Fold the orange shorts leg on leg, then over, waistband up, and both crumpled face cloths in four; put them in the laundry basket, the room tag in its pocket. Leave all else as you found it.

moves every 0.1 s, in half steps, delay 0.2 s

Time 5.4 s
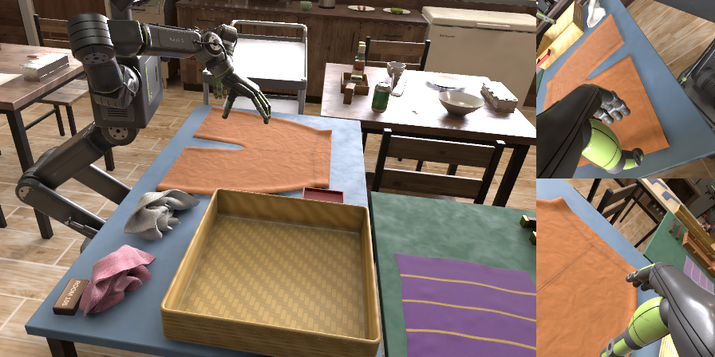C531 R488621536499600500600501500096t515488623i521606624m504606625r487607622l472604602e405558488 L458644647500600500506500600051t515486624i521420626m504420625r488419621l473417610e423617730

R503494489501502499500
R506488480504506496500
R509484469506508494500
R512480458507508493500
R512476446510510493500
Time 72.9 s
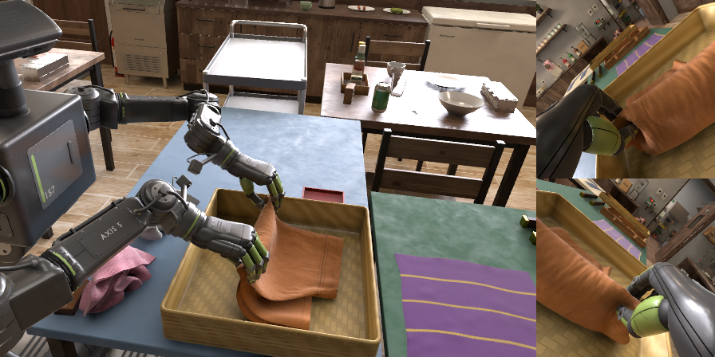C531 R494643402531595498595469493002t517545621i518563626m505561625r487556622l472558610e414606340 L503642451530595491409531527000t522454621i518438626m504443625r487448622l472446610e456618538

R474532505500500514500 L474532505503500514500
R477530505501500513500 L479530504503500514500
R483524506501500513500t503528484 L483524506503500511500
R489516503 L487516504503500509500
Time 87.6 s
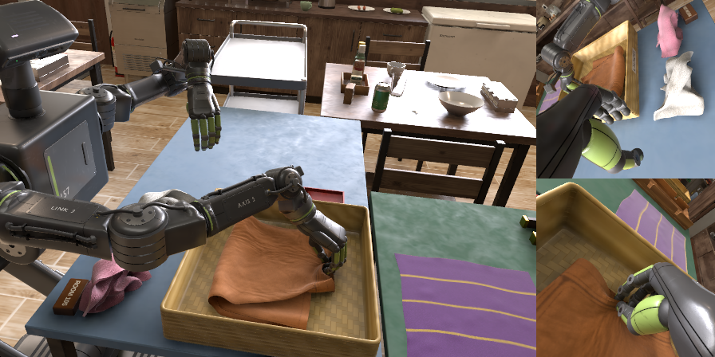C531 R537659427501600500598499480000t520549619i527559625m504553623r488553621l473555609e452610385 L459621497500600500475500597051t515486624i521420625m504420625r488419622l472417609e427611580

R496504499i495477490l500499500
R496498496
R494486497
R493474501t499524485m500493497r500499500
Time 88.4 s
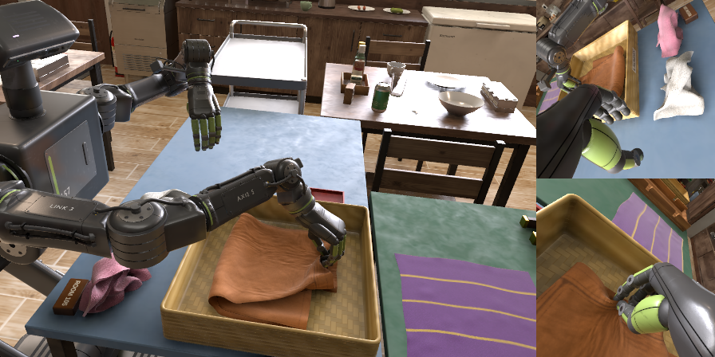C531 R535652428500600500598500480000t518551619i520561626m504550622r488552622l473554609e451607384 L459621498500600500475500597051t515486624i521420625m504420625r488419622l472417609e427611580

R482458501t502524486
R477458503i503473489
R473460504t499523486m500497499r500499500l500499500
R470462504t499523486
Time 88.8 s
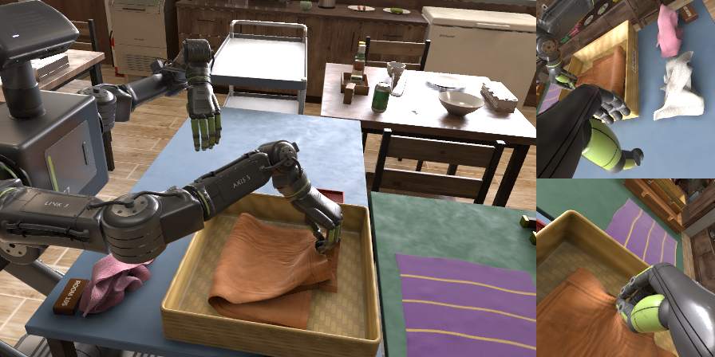C531 R531644429499600500598501480000t522552619i523563627m504548621r488551622l473553609e451602382 L459621498500600500475500597051t515486624i521420625m504420625r488419622l472417609e427611580

R470466504i498471488e493476487
R472470503m501497499
R477476500
R484486501t499523485m501496498r500499500
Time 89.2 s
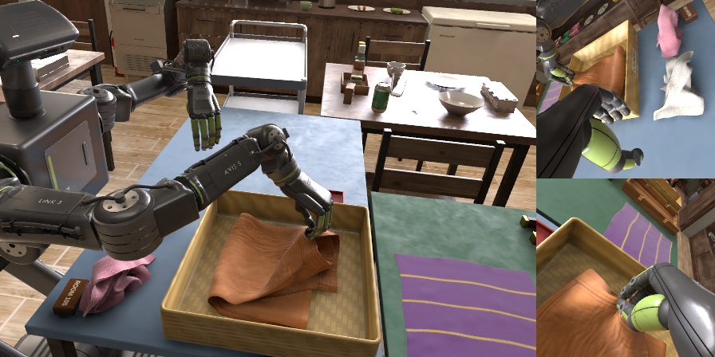C531 R526637430500600500598501480000t521553619i522563627m504548622r488550622l472552609e449598379 L459621498500600500475500597051t515486624i521420625m504420625r488419622l472417609e427611580

R492492500
hold
hold
R501502499
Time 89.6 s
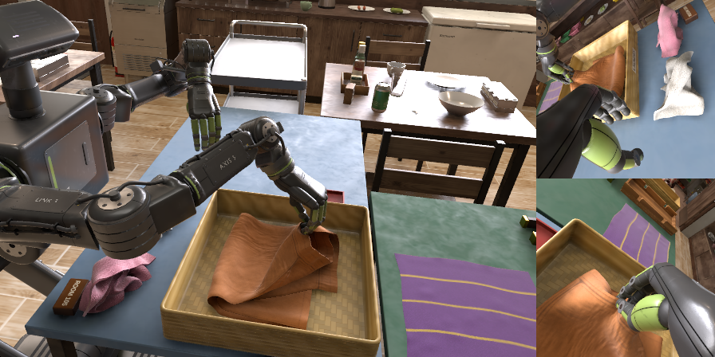C531 R524635430499600500598501480000t522553619i523563627m505548622r488549622l472552609e449597378 L459621498500600500475500597051t515486624i521420625m504420625r488419622l472417609e427611580

R507506496
R516514496
R524520496
R530528493
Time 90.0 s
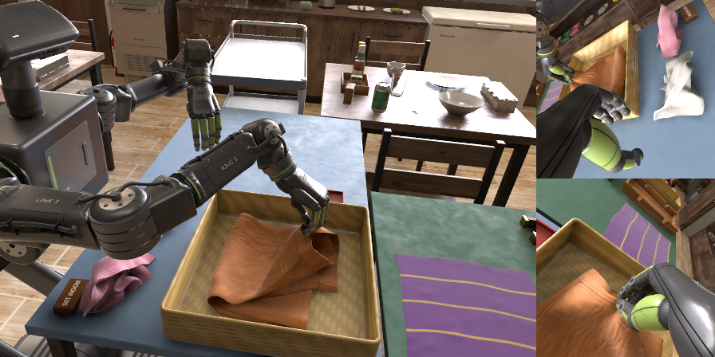C531 R526636430499600500598501480000t522553619i523563627m505548622r488549622l472552609e449598379 L459621497500600500475500597051t515486624i521420625m504420625r488419622l472417609e427611580

R531534492
R528536492
R523540495
R520546495
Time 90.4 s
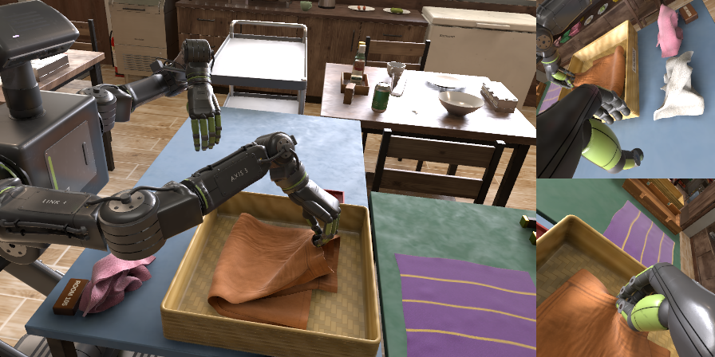C531 R533644429499600500598501480000t522553619i523563627m505548622r488549622l472552609e451602383 L459621498500600500475500597051t515486624i521420625m504420625r488419622l472417609e427611580

R518550496
R516544496
R511532497
R509516497t497515492i497476491m499500500r500502500l500501500
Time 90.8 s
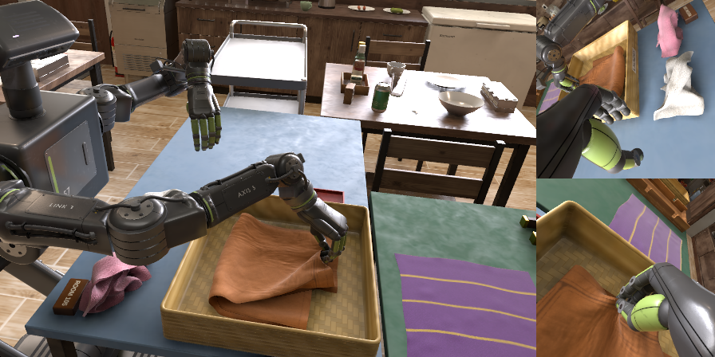C531 R537654428499600500598501480000t522553619i523563627m505548622r488549622l472552609e452608386 L459621498500600500475500597051t515486624i521420625m504420625r488419622l472417609e427611580

R506504497t495496501i498488496m499507502r500508500l499506500
R506498497t494482505i498496498m499512503r500511500l500509500
R506496497t494479505i499497498m500513504l500507500
R506496497t493477504i500501498m500513502r500508500l501507500
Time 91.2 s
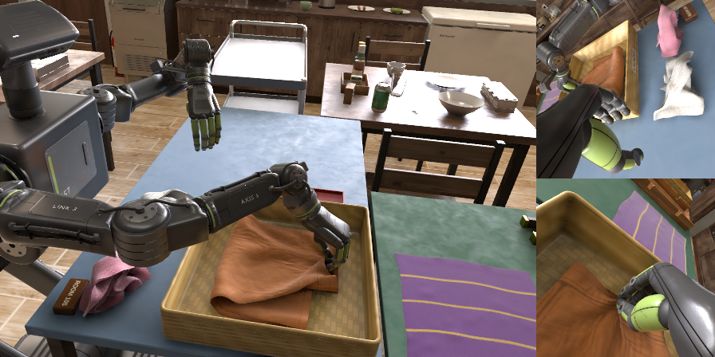C531 R539657428499600500598501480000t520548621i521562627m504553623r488556621l472557609e452610388 L459621498500600500475500597051t515486624i521420625m504420625r488419622l472417609e427611580

R506496497t497488502i500504500m500507501l500506500
R504496499t499494500i500506500m500505500r500506500l500507500
R503496497t501497500i500506501m500504500r500505500l500507500
R501496499i500505500r500505500l500506500
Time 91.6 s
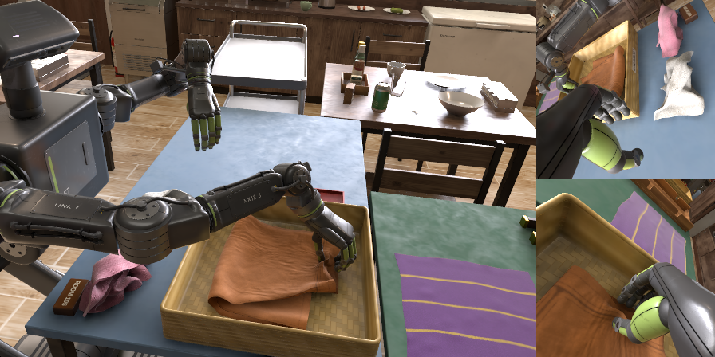C531 R540657427499600500598501480022t514527625i521563625m504565626r488564621l472566609e452610389 L459621498500600500475500597051t515486624i521420625m504420625r488419622l472417609e427611580

R501496499t501497500i500505500m500504500r500505500l500505500
R500496497t500496500i500504500m500504500r500504500l500504500
R500496497t500496500i500504500m500504500r500504500l500504500
R500494497500494500500t500495500i500504500m500505500r500504500l500505500
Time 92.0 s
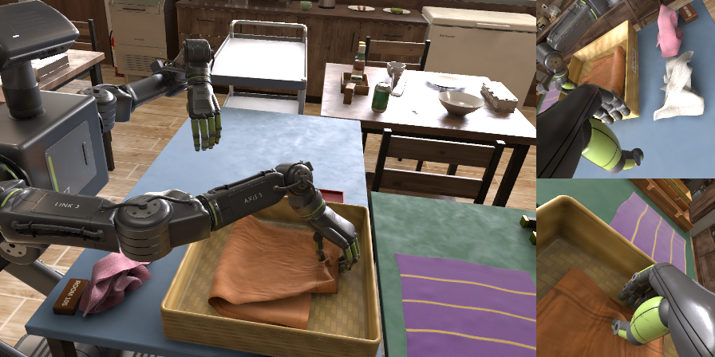C531 R541656427499600500598501480031t515524625i521570625m504570626r488571622l472572609e452609390 L459621498500600500475500597051t515486624i521420625m504420625r488419622l472417609e427611580

R499490499500488500500t500496500i500504500m500504500r500504500l500504500
R496480496500484500500t500495500i500505500m500505500r500505500l500505500e497488486 Le500498500
R494470497501482499500t500496500i500504500m500504500r500504500l500504500e496482482
R494462497501480499500t500495500i500505500m500505500r500505500l500505500 Le496496504
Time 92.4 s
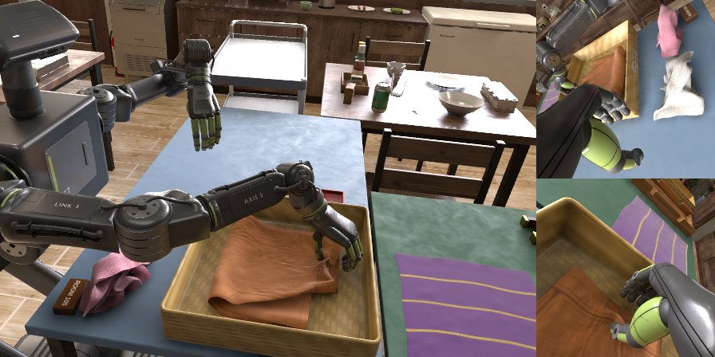C531 R541654427499600500599501487042t515519625i521575625m504575626r488576622l472578609e452608389 L459621498500600500475500597051t515486624i521420625m504420625r488419622l472417609e427611580

R494458497500480500500t500496500i500504500r500504500
R494456497500482500500t500495500i500504500m500504500r500504500l500504500
R494464497500484500500t500496500i500504500m500503500r500503500l500503500
R494472497500488500500
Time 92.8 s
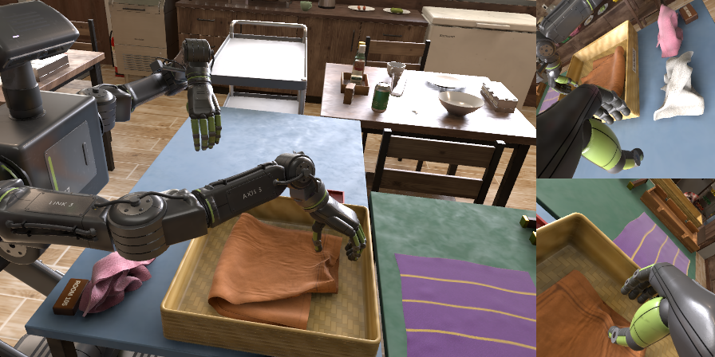C531 R541646427499600500600501502052t515513625i521580625m504581626r488581622l472583609e452604386 L459621498500600500475500597051t515486624i521420625m504420625r488419622l472417609e427610580

R494482497500494500500
R496490499
R499496499500498500500
hold
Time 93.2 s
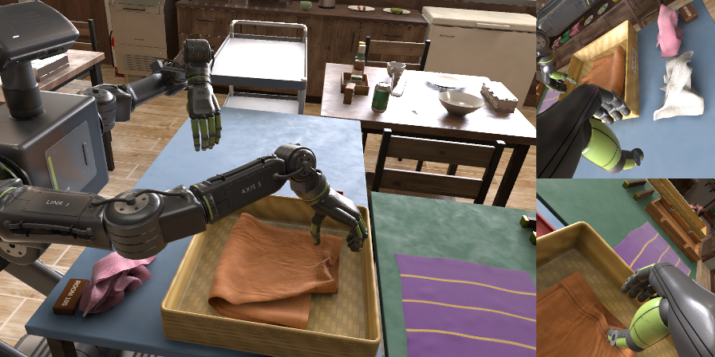C531 R540642427499600500600501507057t515511625i521583625m504583626r488583622l472585609e451603385 L459621498500600500475500597051t515486624i521420625m504420625r488419622l472417609e427610580

hold
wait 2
R497498497500498500500m500501500r500501500
R497498497499494499500t500498500i500501500m500502500r500502500l500501500
R496498499497488497500
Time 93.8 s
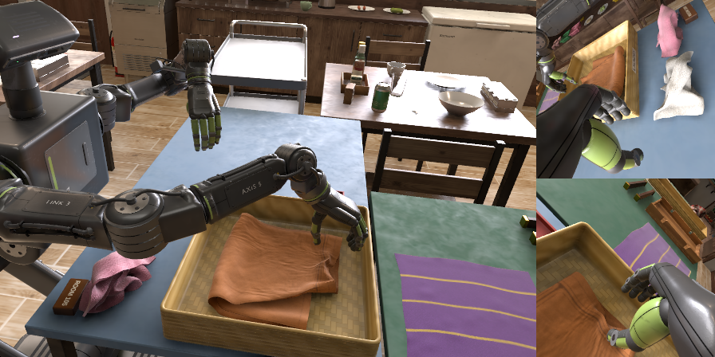C531 R540642427499600500600501509057t515511625i521583625m504583626r488583622l472585609e451603385 L459621498500600500475500597051t515486624i521420625m504420625r488419622l472417609e427610580

R497498500496482496500t500497500i500502500m500502500r500502500l500502500
R497498500496476496500r500502500
R497498500494472494500t500498500i500503500m500503500r500503500l501501500
R496498499493470496500m500502500r500502500l500502500
